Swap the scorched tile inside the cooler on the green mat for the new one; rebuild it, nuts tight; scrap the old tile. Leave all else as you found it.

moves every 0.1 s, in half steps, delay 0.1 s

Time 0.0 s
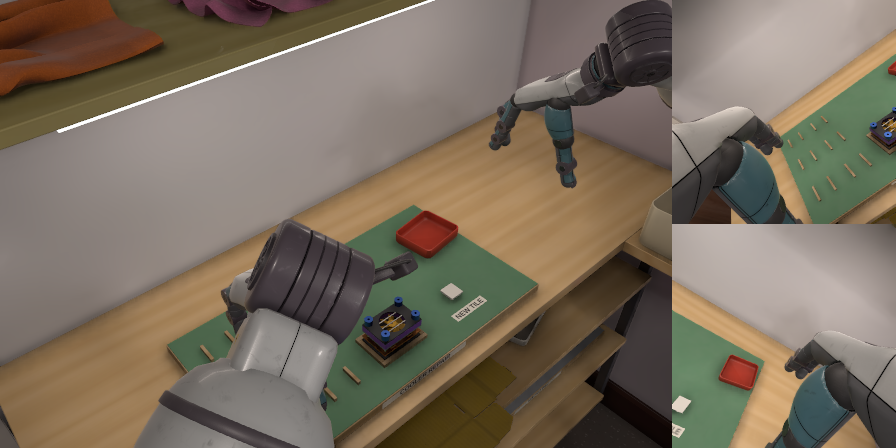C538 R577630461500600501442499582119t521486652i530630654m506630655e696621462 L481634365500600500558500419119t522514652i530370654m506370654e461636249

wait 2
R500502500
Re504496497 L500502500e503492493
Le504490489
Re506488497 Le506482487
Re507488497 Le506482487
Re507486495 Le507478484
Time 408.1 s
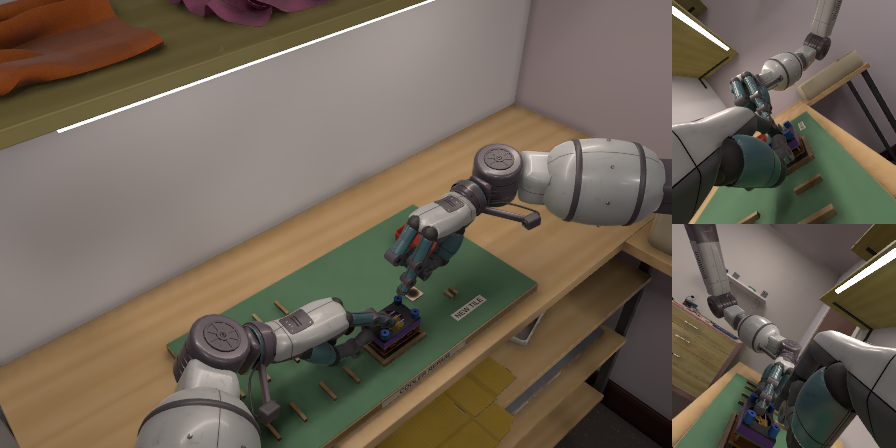C538 R523666425449575458443434452000t529554600i526559654m508555593e672638440 L500685407537588531432548445000t544404617i541363650m507450580e471643269

R522504475e526494497 Li495513504
R528506466e536492495
R530506464e535494493
R520506476 Li496514503
hold
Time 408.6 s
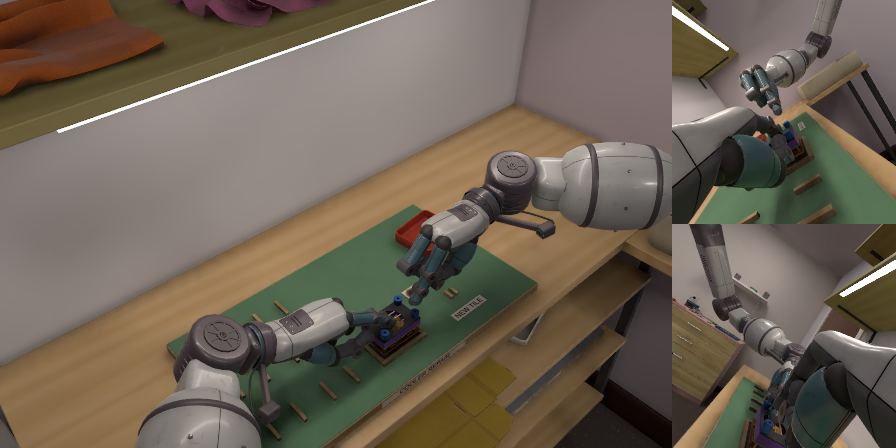C538 R528666419449575458443434452000t529555600i526560654m508555593e678637439 L500685407537588531432548445000t544404617i540363650m507450580e471643269

hold
Li496515504
Li496514505
R498508502
R498522500 Li496515505
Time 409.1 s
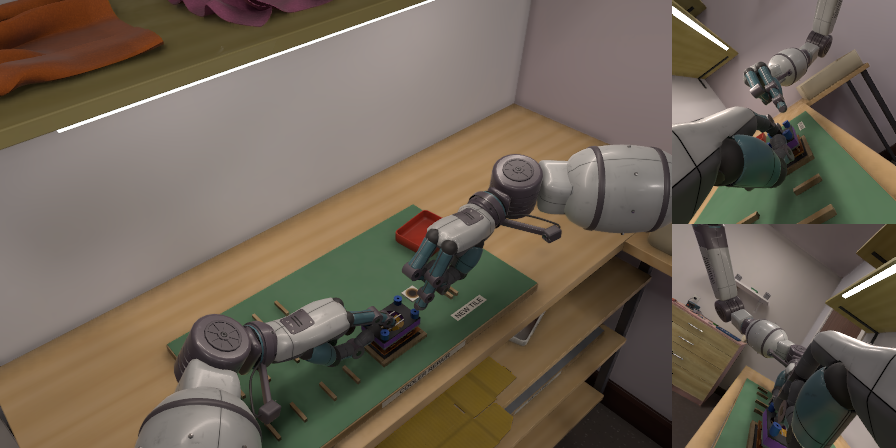C538 R529666418449575458443434452000t529555600i526560654m508555593e679637439 L500685407537588531432548445000t544404617i540364649m507450580e471643269

R498532500
R498532500
R492520502
R482512500
R474506503
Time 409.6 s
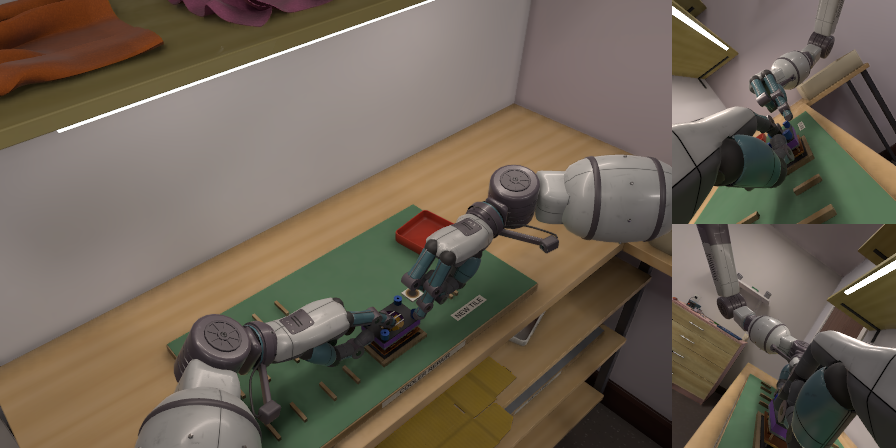C538 R529671417448575458443433452000t529555600i526560654m508555593e679640437 L500685407537588531432548445000t544404617i540364649m507450580e471643269

R474506513i499500500
R482506524e483498507 Li496515505
R496504529
R509502527
R520502519i500497499
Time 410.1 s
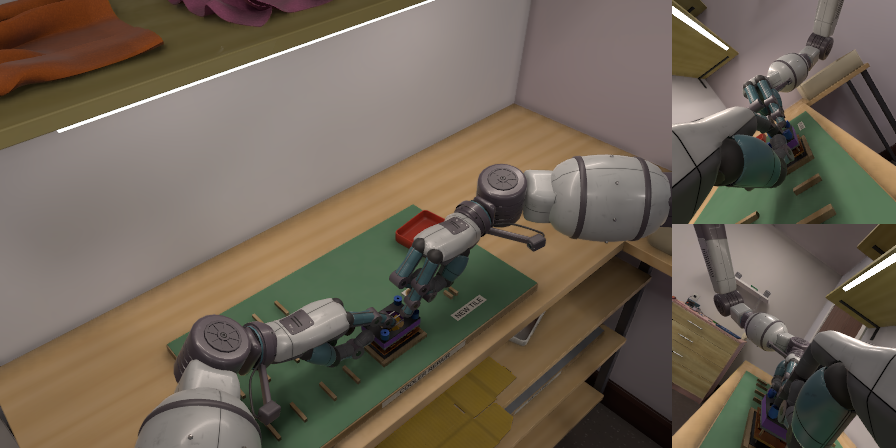C538 R525672420449575458443433452000t529555600i525562654m508555593e674640438 L500685407537588531432548445000t544404617i540363649m507450580e471643269

R526504507i501495498
R525504493
R517504480i501493498 Li495516505
R503506475i500495499
R490506478i500496499
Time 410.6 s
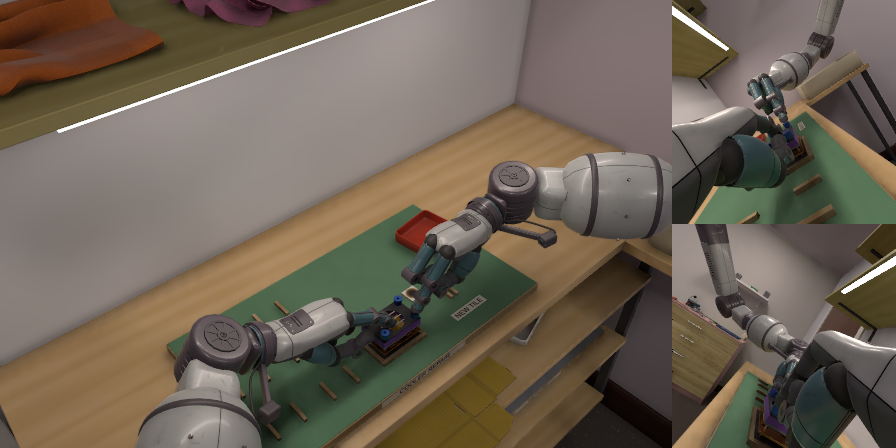C538 R529671421448575458443433452000t529555600i525563655m508555593e679639437 L500685407537588531432548445000t544404617i540364650m507450580e471643269

R479508484i501492497e482504503
R473508495
R471508510
R480508524 Li497516504
R492510530
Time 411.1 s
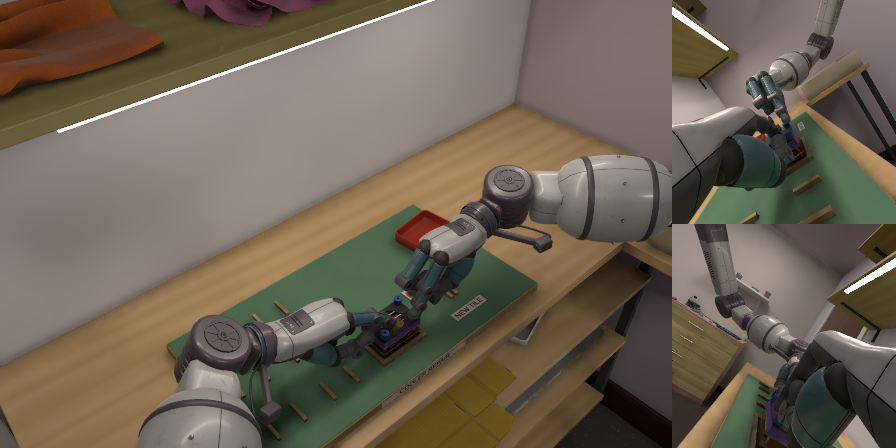C538 R526671418449575458443433452000t529555600i526556652m508555593e676640438 L500684407537588531432548445000t544404617i539364650m507450580e471643269

R506512529
R516510519i500497499
R524508508i500497499 Li496515505
R525506491
R517506480i501493498e520494498
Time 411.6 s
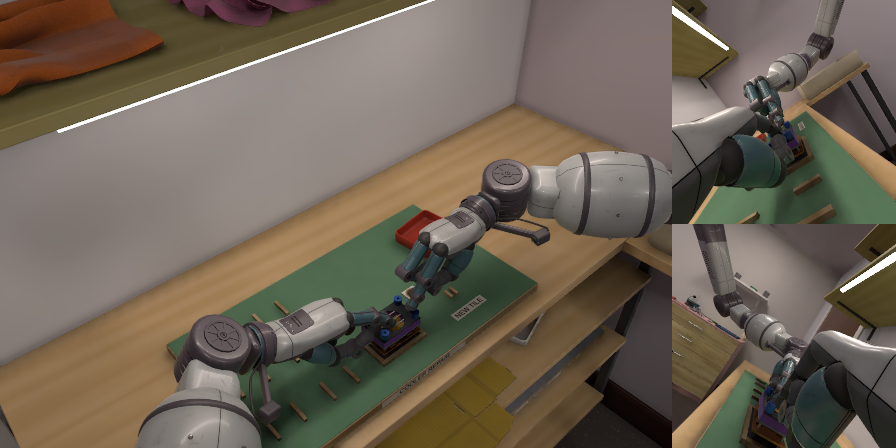C538 R527671422448575458443433452000t529555600i525563655m508555593e676640438 L500685407537588531432548445000t544404617i540364649m507450580e471643269

R503506475e508496500
R490508478i501492497
R478508482i501493497
R472508493
R471508510
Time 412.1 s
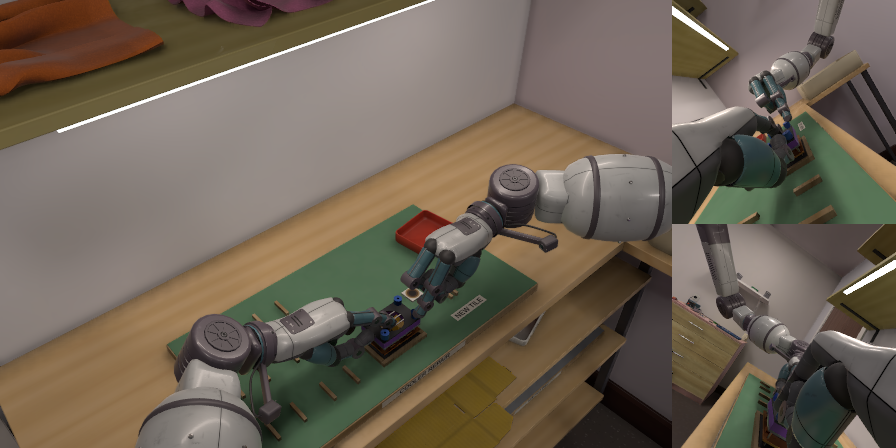C538 R528671418448575458443433452000t529554600i526557653m508555593e678639438 L500684407537588531432548445000t544404617i540364650m507450580e471643269

R480512520i500497499 L496516503
R491512526
R505512526i500497499
R514510520i500497499
R518502511i500496499
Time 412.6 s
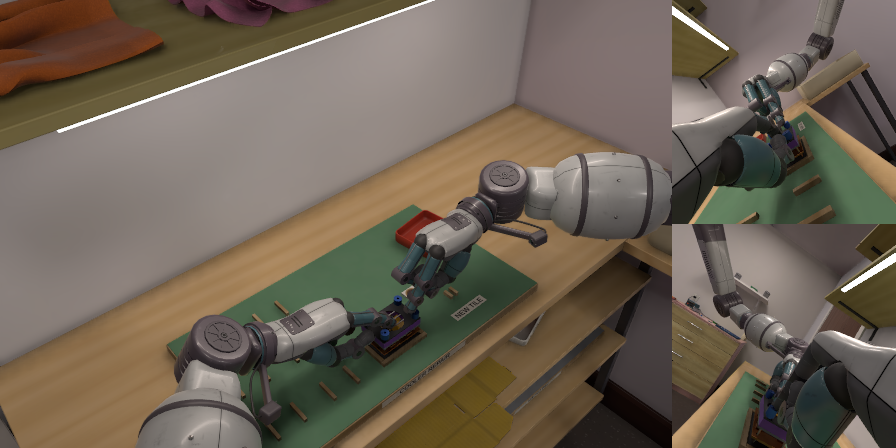C538 R526671421449575458443433452000t529554600i526559653m508555593e675640438 L500684407537588531432548445000t544404617i540364650m507450580e471643269

R511490506e513484506
R507478493 Li496515504
R503472475i500498499
R506482468i500501500
R502490479
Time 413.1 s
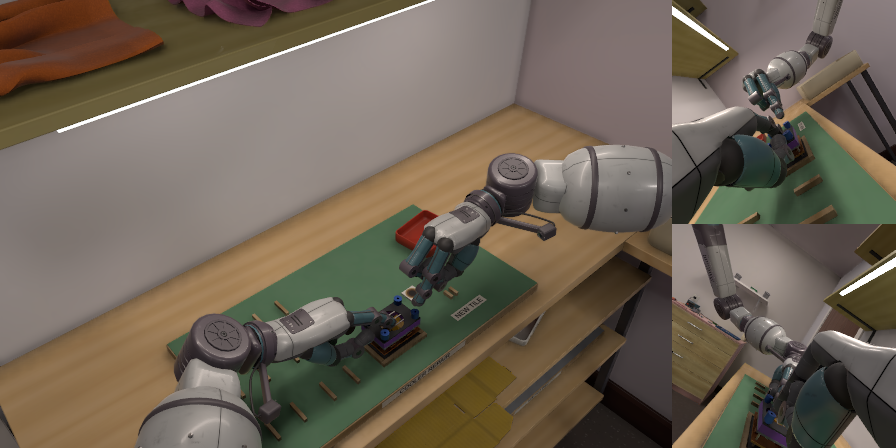C538 R529667420449575458443434452000t529554600i526558653m508555593e678637439 L500684407537588531432548445000t544404617i540364650m507450580e471643269

Ri500502501
hold
hold
Ri499500500
Li496514504
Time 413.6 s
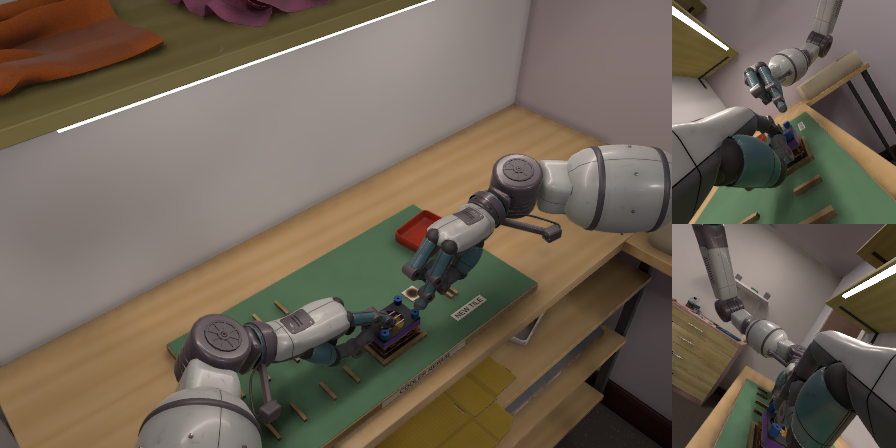C538 R529666418449575458443434452000t529554600i526560654m508555593e679637439 L500684407537588531432548445000t544404617i540364650m507450580e471643269

R497502507502500498500 L496514503
R491498526517500480500i500499500e482480522 L498504502
R485492550531498461500e456466537 L498492502
R478486567541498449500e433458546 L496484501
R479488569541500449500e426450547 L489482496500498500500
R486492545530502466500 L482496489508498490500i498508502
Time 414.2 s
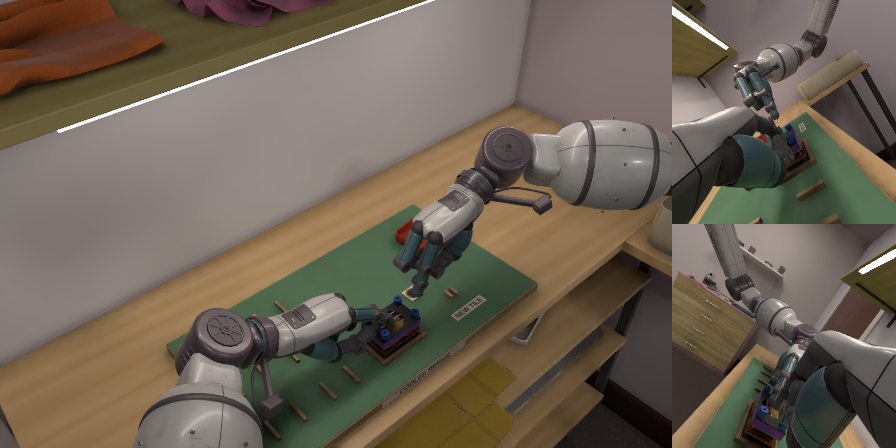C538 R528665426466590472432456442000t529555600i526560654m508555593e672632445 L500682407536588530431547444000t544404617i538371652m507450580e469642269

R495496517i500499500 L479514484515500481500i499507502
L487530486511500484500i503490497
Ri500499500 L495534495i503493498
Ri500499500 L498536500i503492498e509508502
L500538500i503492497e505506505
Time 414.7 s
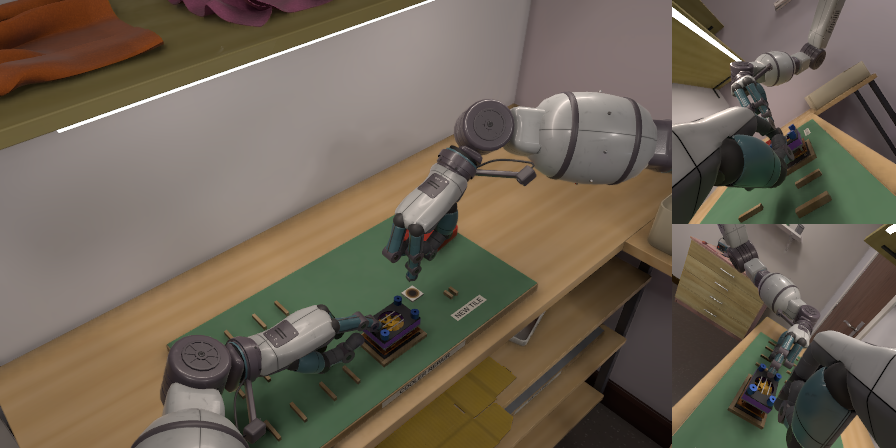C538 R526664433480597484426474438000t529554600i526560654m508555593e665627449 L497685405544582537437557448000t544404617i538370651m507450580e473647266

L502532500i503495499
Li502499500
L509514504i502502501
Li502504502
Li502505502
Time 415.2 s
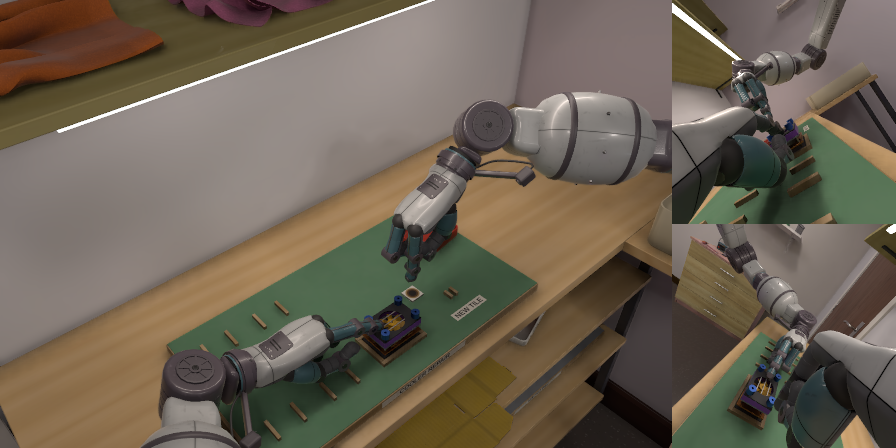C538 R526664432480597484426474438000t529554600i526560654m508555593e665627449 L495688405546580538439560449000t544404617i541357647m507450580e475648266

Li501506503
Li501507503
R503500504 Li501508503
Li501509504
R502500502 Li501510504
Li501510504
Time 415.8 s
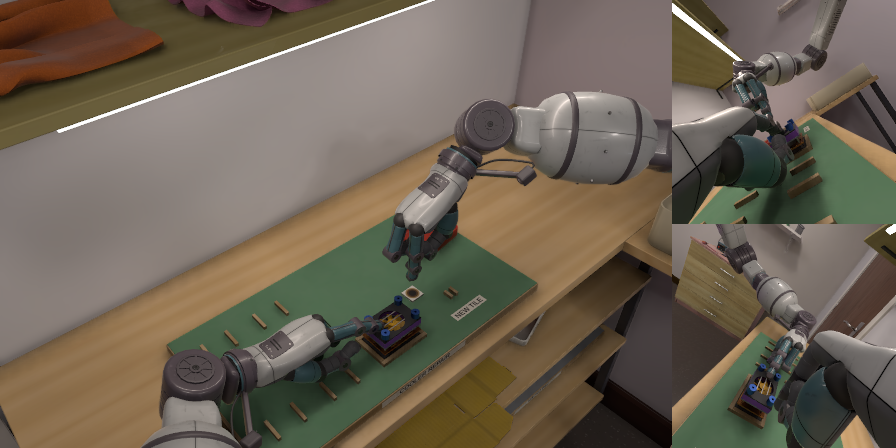C538 R527664433480597484426474438000t529554600i526560654m508555593e666626449 L496688405546580538439560449000t544404617i541358647m507450580e475648266

Li500512505
Li500513505
Rt500501502i499504501 Li500514505
Rt499499519i497521505 Li500514505
Rt496480545i496545505 Li500515505
Rt492446551i496557500 Li500515505
Rt494438533i498551495 Li500516505
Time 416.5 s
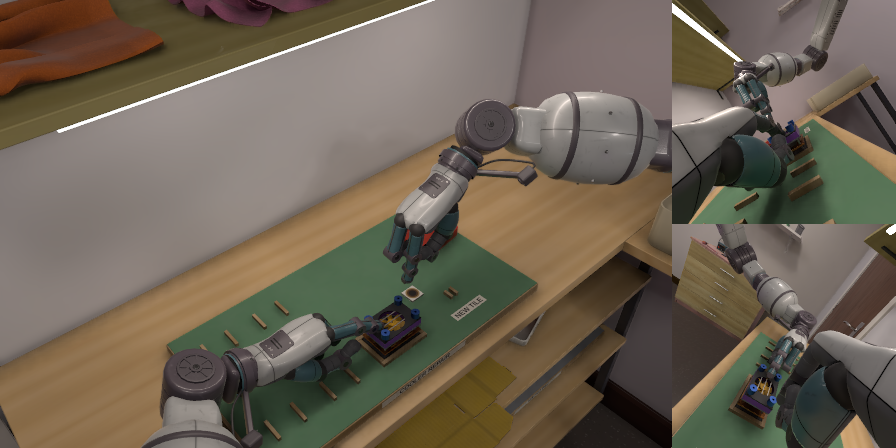C538 R527664432480597484426474438000t528553620i523578658m508555593e666627449 L496688405547580539439561449000t544404617i541361648m507450580e475648266

Rt497453510i500532494
Rt499476498 Li500516505
Li500516505
Rt500495499 Li500517506
R496504499504488497500t500507501i500496501
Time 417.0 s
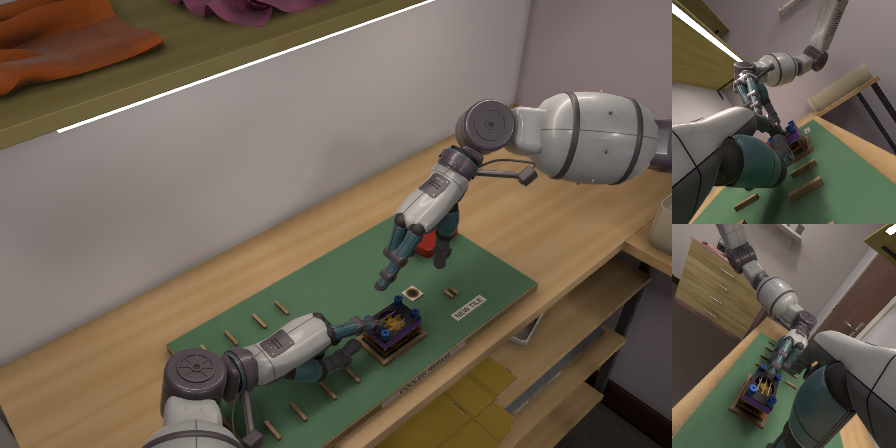C538 R527664432480597484426474438083t522488652i522628653m508555593e666627449 L496687405547579539439561449000t544404617i540362648m507450580e475648266

R488512492509466494500t500512501i500492501
R479518486515448493500t500514501i500490501 Li499518506
R475522485517438491500t499511500i499492500
R474522483517436491500t499510500i499493499
R476522482518436490500t500510500i500493499e391482507
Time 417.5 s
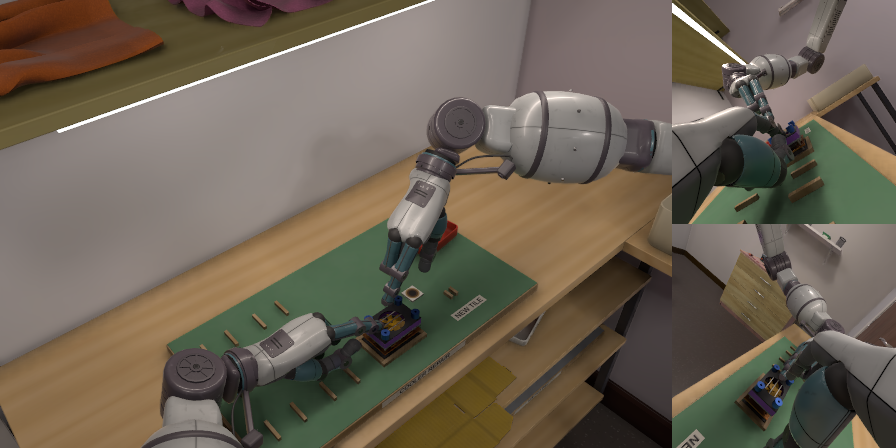C538 R524667430488599488447483417063t522501653i522616656m508555593e652627450 L496687405547579539439561449000t544404617i541362649m507450580e475648266

R478524482518438490500t501510496i500492499e393478505 Li499518505
R479522484518438490500t501511489i500490496e394476500
R481518485515448491500t502510486i501490491 Li499519505
R488510492509470494500t502507486i502490486
Rt502506489i503491484
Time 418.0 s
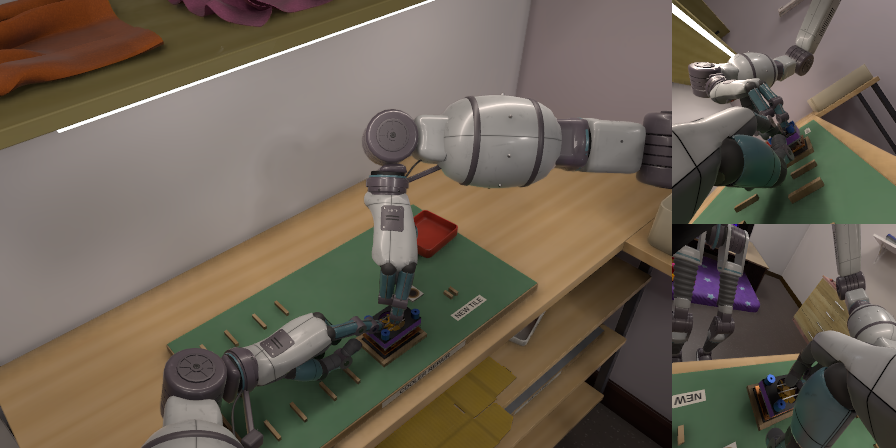C538 R519673426498600499495499400039t522519644i522601651m508555593e627623450 L496687405547579539439561449000t544404617i540363649m507450580e475648266

Rt501507493i502491489 Li499520506
Rt500509497i502491495
Rt499510499i501490499
Rt500507500i501495500
R496502501i500495500
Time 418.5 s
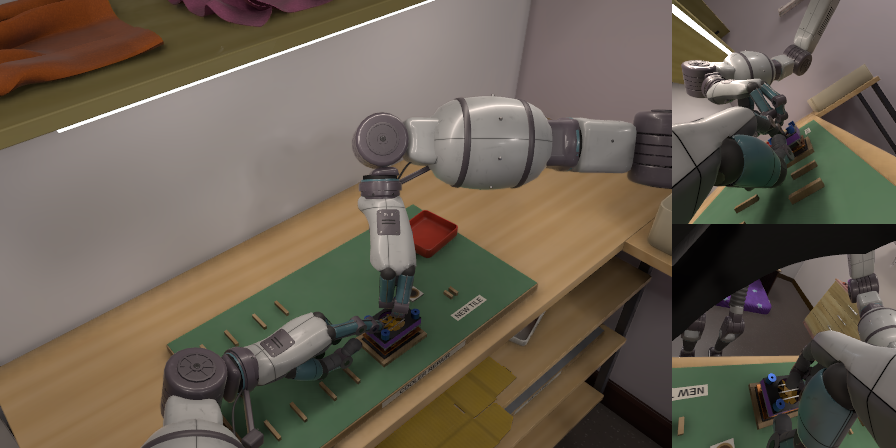C538 R519673426500600501499501400020t524530633i525586635m508555593e625622450 L496687405547579539439561449000t544404617i540363649m507450580e475648266

Rt501500500i500496500 Li499520506
Ri500497500
Rt500501500
Rt499499500i500499500 Li499521506
R498502502t500503498i501495498m500500498
R498504502t500502500i500499500m500500499
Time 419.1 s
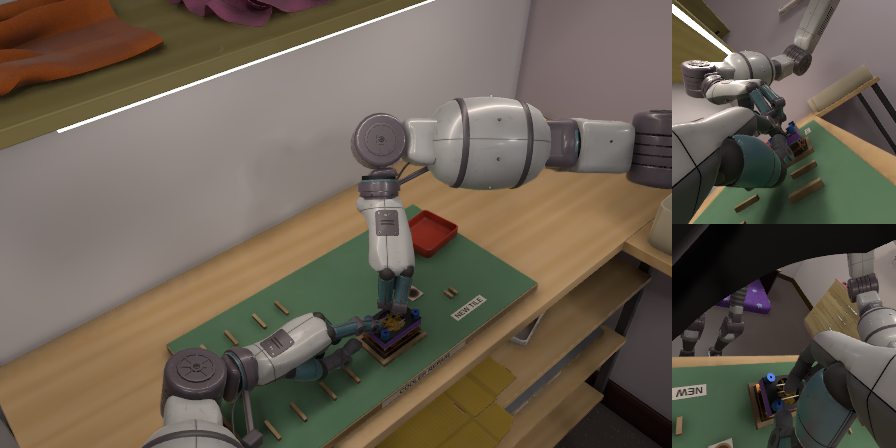C538 R519673425500600501499501400013t524534633i526580635m508555593e624622450 L496687405547579539439561449000t544404617i540363649m507450580e475648266

R500516502t500502499i500498499
R503528504500498500500t500501501i500502501m500500501 Li499521505
R505526503
hold
hold
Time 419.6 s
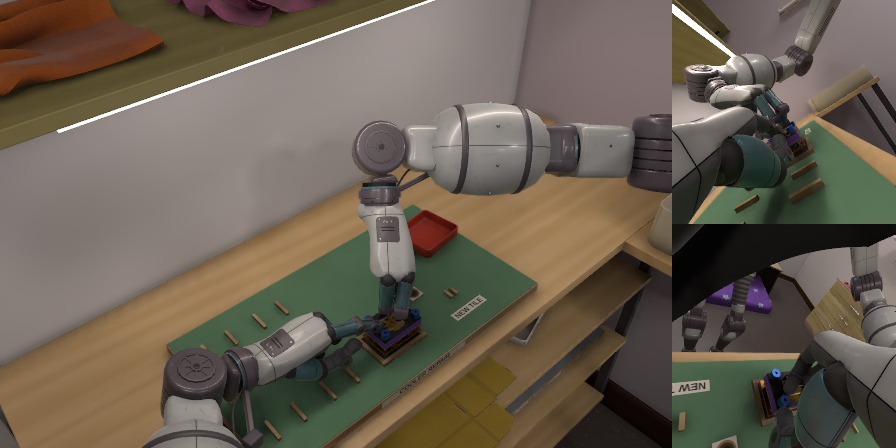C538 R519677426500600501500501400010t524536633i526579635m508554593e625624449 L496687405547579539439561449000t544404617i540364649m507450580e475648266

R498502500
hold
Rt500503500i500497500
Rt500505500i500495500 Li499520506
Rt500505500
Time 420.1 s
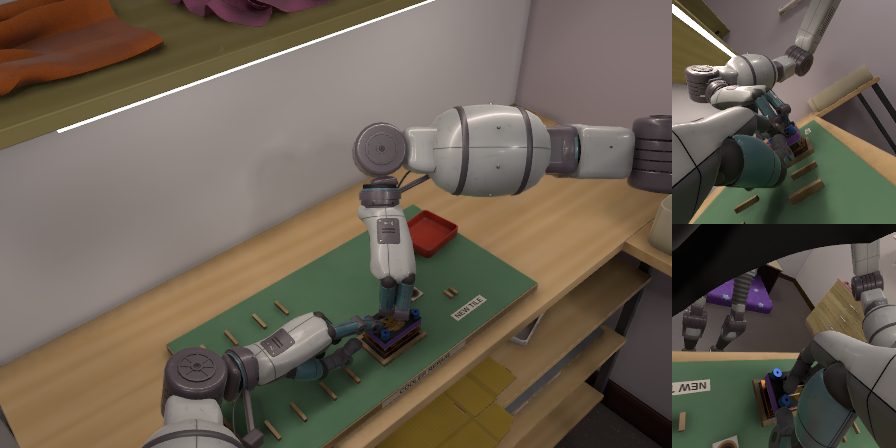C538 R519677425500600501500501400010t524536633i526579635m508554593e625624449 L496687405547579539439561449000t544404617i540364649m507450580e475648266

Ri501495500
Rt500502500i501495500
Rt500498500i501495500
Rt500501499i500498499
Rt501508495i501492495m500500497
Rt502515492i503487491m500499496
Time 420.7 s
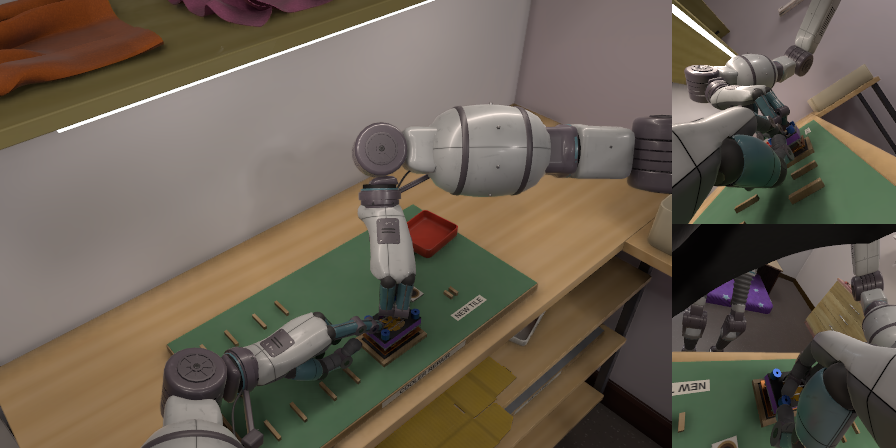C538 R519677425500600501500501400003t524540633i527572636m508554593e625624449 L496687405547579539439561449000t544404617i540363649m507450580e475648266

Rt502517492i503484491
Rt502517493i503484491m500500496 Li498521506
Ri501484491m500500496
Rt504516493i500483491m500500496
Rm500500496
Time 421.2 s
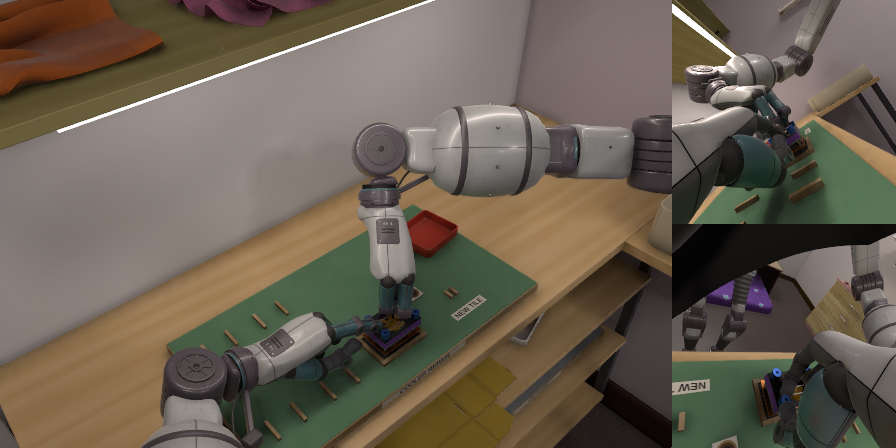C538 R519677425500600501500501400000t523544632i527571635m508554587e625624449 L496687405547579539439561449000t544404617i540364650m507450580e475648266

hold
Rm500500496
hold
R499502504m500501497 Li499521505
hold
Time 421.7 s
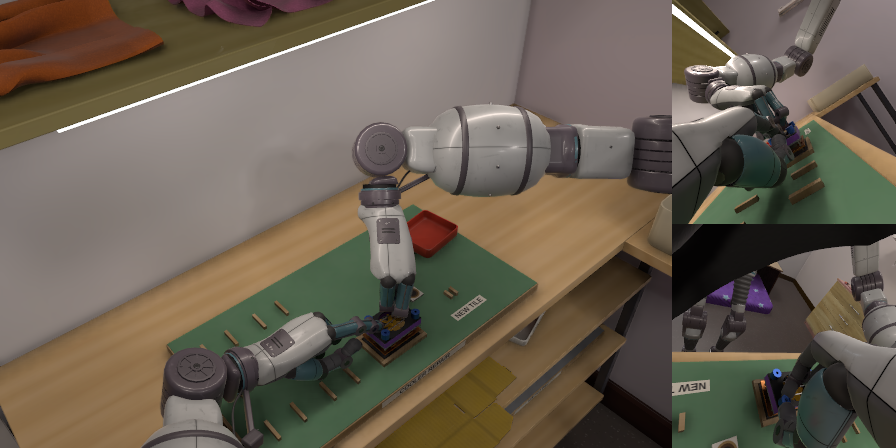C538 R519677425500600501500501400000t523543632i527570635m509554581e625624449 L496687405547579539439561449000t544404617i540364650m507450580e475648266

R501502504
Rm500501499
Li499521506
hold
R501502504500502500500
R501502506500520500500
R501502506500540500500
R503502507500552500500
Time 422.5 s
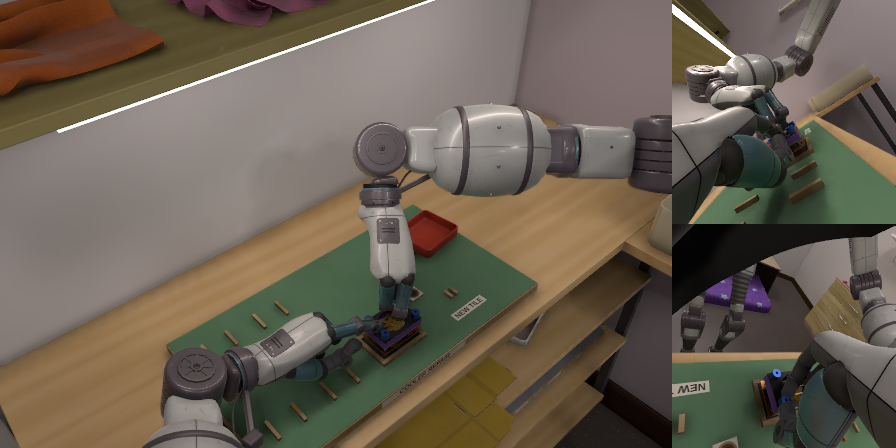C538 R519677425500600501496501400000t523544632i527570635m509556579e626624450 L496687405547579539439561449000t544404617i540363649m507450580e475648266

R503502507500554500500e560506505 Li499522506
R503502506500554500500e560504505
R503502506500552502500
R503502506500536502500
hold
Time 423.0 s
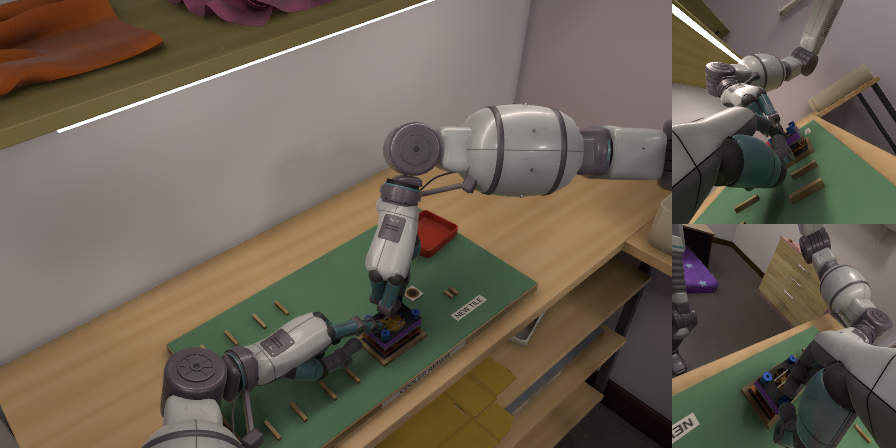C538 R519677426501600501453501412000t523544632i527570636m509556579e639626450 L496687405547579539439561449000t544404617i540364650m507450580e475648266

hold
hold
R503502504500522500500
R503502504500542500500
R505502503500554502500
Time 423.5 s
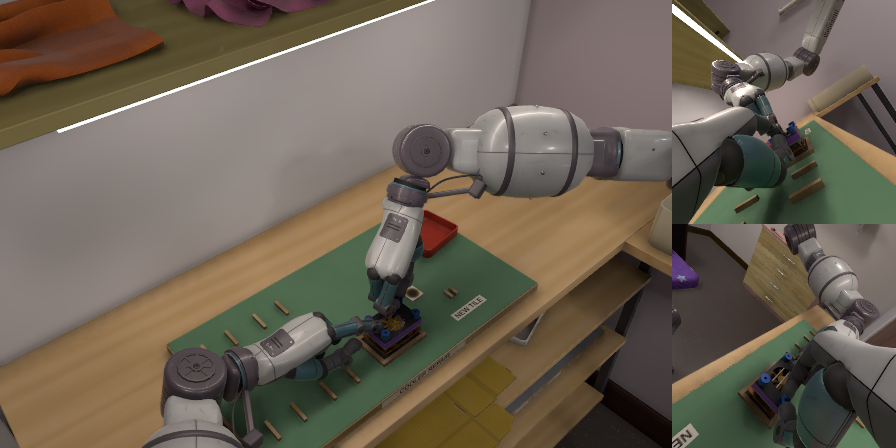C538 R519677426500600501443501418000t523544632i527570636m509556579e642627450 L496687405547579539439561449000t544404617i540364650m507450580e475648266

R505502503500556502500
R505502503500556500500
R505502503500552500500e542500498
R502502502500534502500
R502502502t506516492i504483489
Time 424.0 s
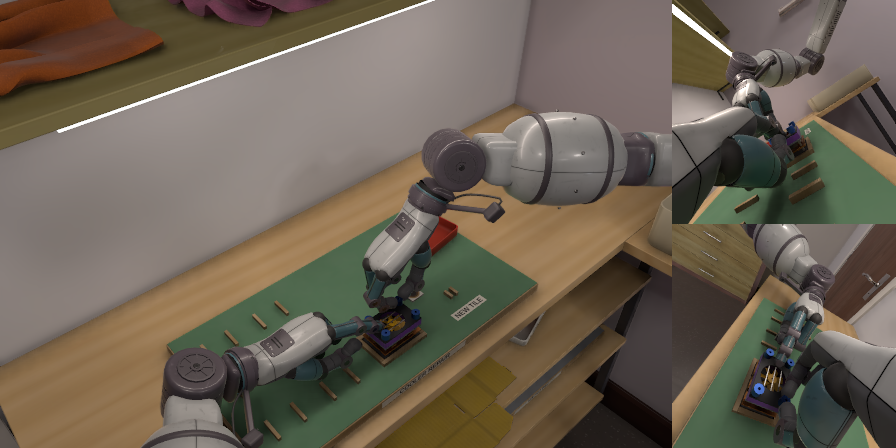C538 R520677427500600501412501452000t523544632i527570636m509556579e653628450 L496687405547579539439561449000t544404617i541364650m507450580e475648266

hold
hold
R502502502500520500500 Li498522505
R504502501500542500500
R504502499500554500500
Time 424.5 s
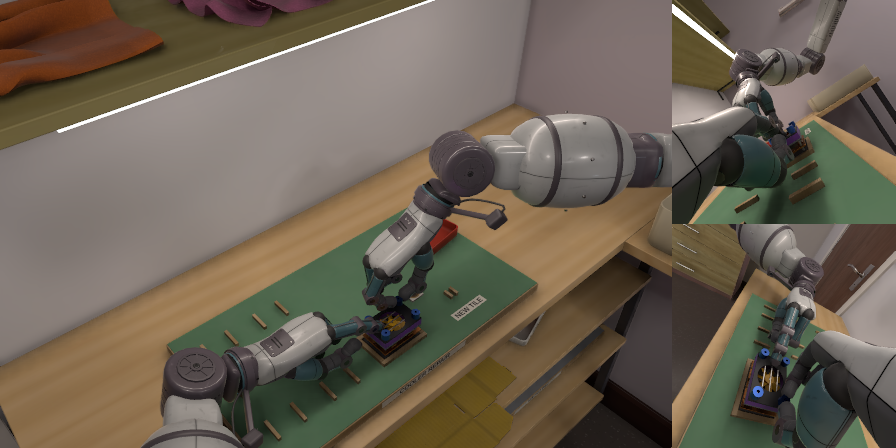C538 R520677427500600501408500461000t524544632i527570636m509556579e655628449 L496687405547579539439561449000t544404617i541364650m507450580e475648266

R504502499500554500500
R504502499500554500500 Li497521506
R504502499500552500500
R502502500500534500500
hold
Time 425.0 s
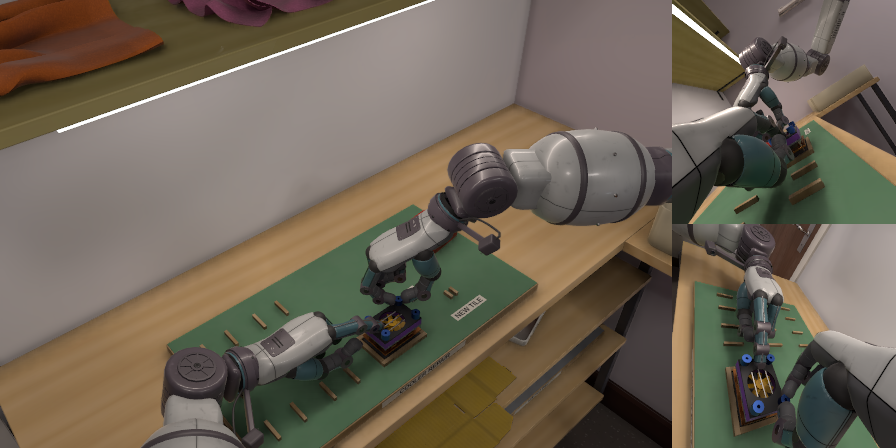C538 R521677427500600500400500506000t524544632i527570636m509556579e659633446 L496687405547579539439561449000t544404617i540364649m507450580e475648266

R500502498502502500500
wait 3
Rt502508497i502491495
Rt501500500i500499500
Rt500499500i500501500 Li498521506
hold
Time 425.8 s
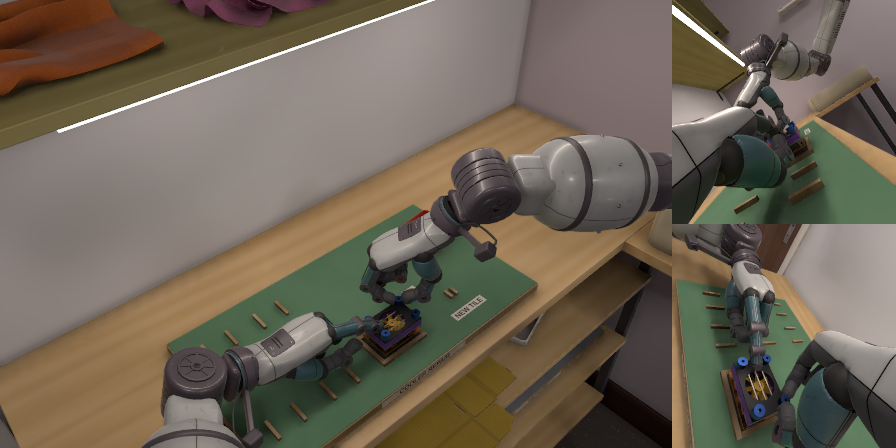C538 R521677427499600501401499512000t524543633i527571636m509556579e659634445 L496687405547579539439561449000t544404617i540364650m507450580e475648266

Rt500500499i500500499
Rt501499499i500501499 Li499522506
Rt501495500i500505499m500500501
Rt501492500i499509499m500499506
Rm500498509
Rt500498500i499504500m500498509
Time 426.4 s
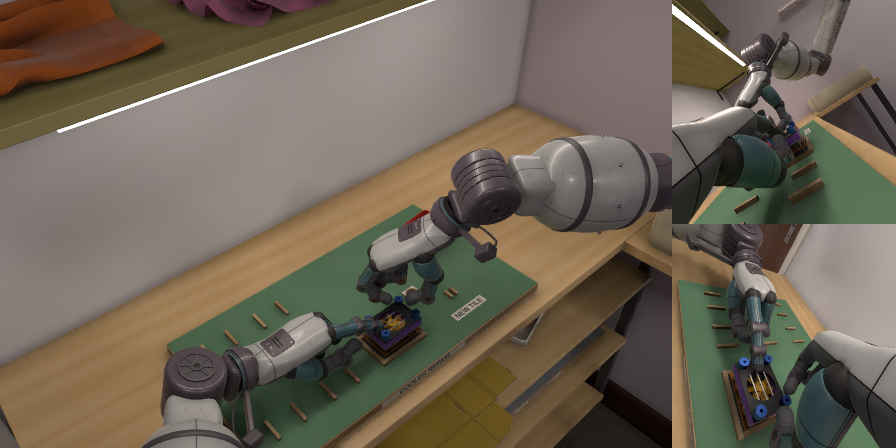C538 R521677427500600501401499512011t524536633i526579635m509555582e659635445 L496687405547579539439561449000t544404617i540364650m507450580e475648266

Rt500502501i500500501m500500507
Rm500500505
Ri500499500m500501503
Rm500500502
hold
R500498502
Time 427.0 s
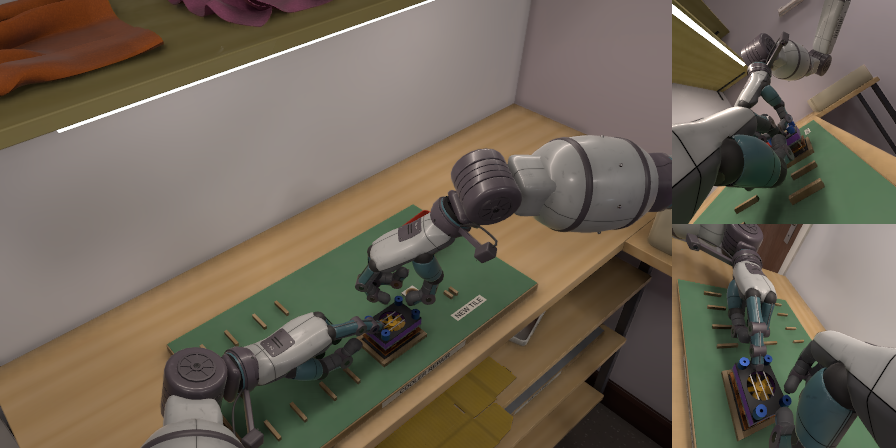C538 R521677427500600501401499512010t524537633i526580635m509554592e659635445 L496687405547579539439561449000t544404617i540364650m507450580e475648266

R498484502
R498470502500496500500
R496472501500476500500 Li498521505
R498486500498454498500
R496498503498438498500
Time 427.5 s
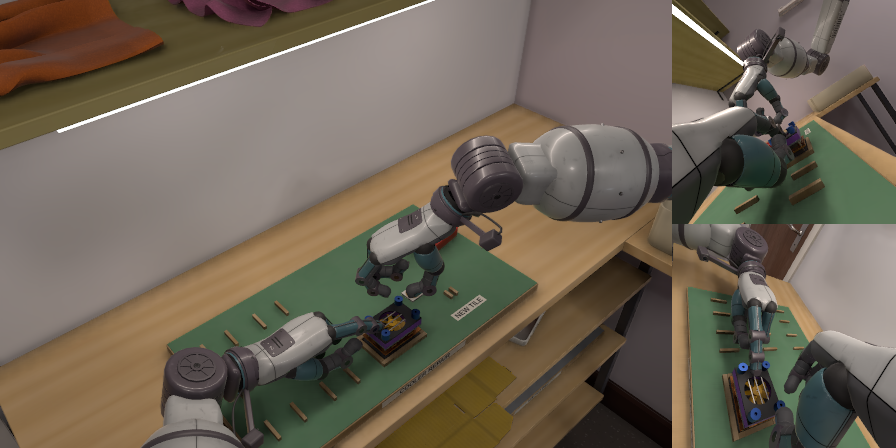C538 R521672427499600502400499502010t524537633i526580635m509554593e659632447 L496687405547579539439561449000t544404617i540364650m507450580e475648266

R496502503498430500500
R496502503498428500500
R496502501498428500500
R496504501498428498500
R494504501498428498500e442488507
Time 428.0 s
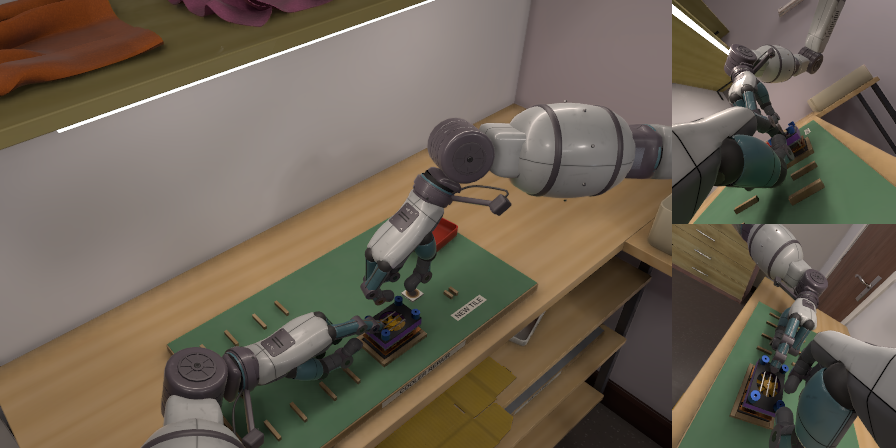C538 R521672426499600502416500445010t524537633i526580635m509554593e654626451 L496687405547579539439561449000t544404617i540364649m507450580e475648266

R494504501498428498500
R494504501498428498500 Li498520506
R496506499500428498500
R496506499500430498500
R496506499500430498500e422484499
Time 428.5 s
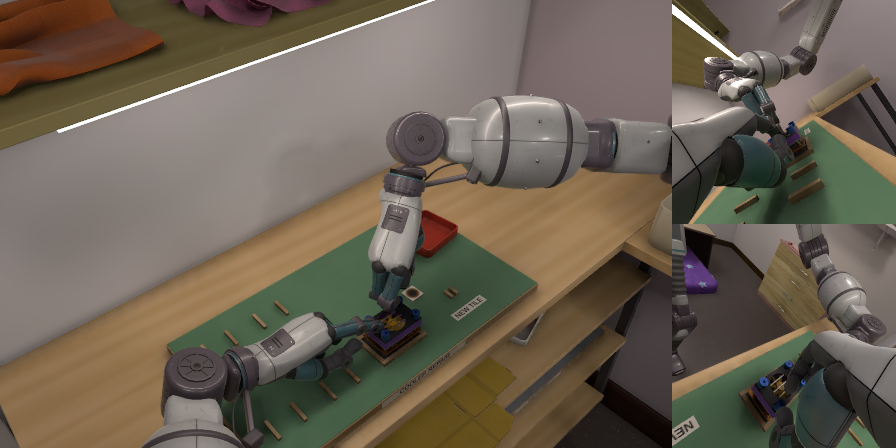C538 R520672426499600501463501407010t524537633i526580635m509554593e638624451 L496687405547579539439561449000t544404617i540363649m507450580e475648266

R494504501500432498500
R496502503500454498500
hold
Li498522506
R498502502
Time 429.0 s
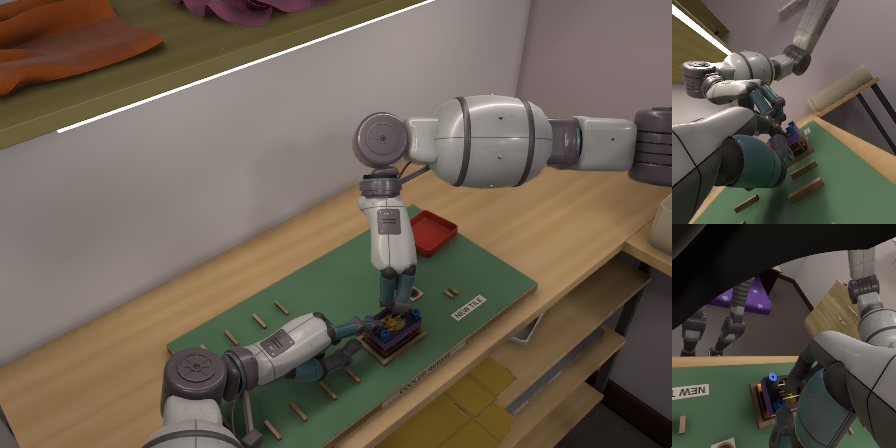C538 R519673426500600501500501400010t524537633i526580635m509554593e625621451 L496687405547579539439561449000t544404617i540363649m507450580e475648266

hold
hold
hold
R498502500
hold
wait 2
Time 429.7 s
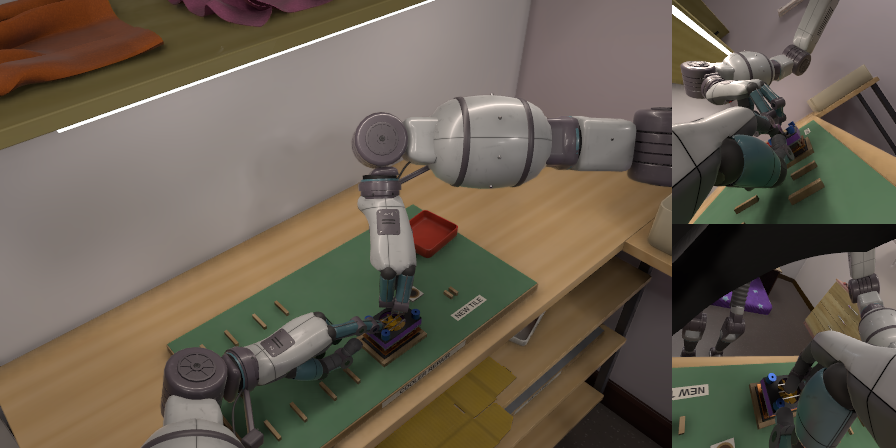C538 R519673426500600501500501400010t524537633i526580635m509554593e625621451 L496687405547579539439561449000t544404617i540364650m507450580e475648266

R500518502
R500532502
R500530502
hold
hold
hold
